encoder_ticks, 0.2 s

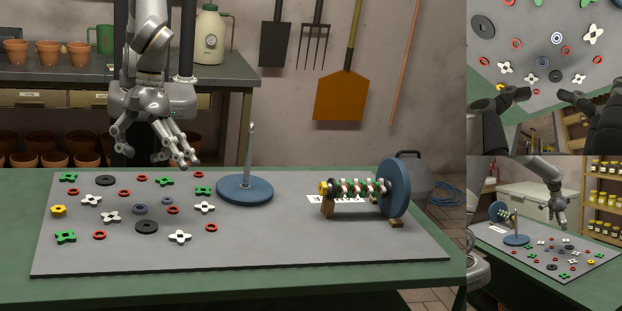R joints -3 20 -2 101 -20 56 -70, 639 -5 160, 19 -7 -98, 51 86 4, 44, tips 0 -35 158, 30 125 157, 0 33 160, -30 125 157. Torso joints 721. Base. Camera 1807 -28 713, -89 19 -41, 16 98 9
2012,2273,2024,3197,1825,2690,1251,44,0,-35,158,30,125,157,0,33,160,-30,125,157,721,0,0,2048

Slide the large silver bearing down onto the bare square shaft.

2011,2270,2022,3194,1824,2697,1246,45,0,-35,158,30,125,158,0,33,161,-30,125,158,695,0,0,2048
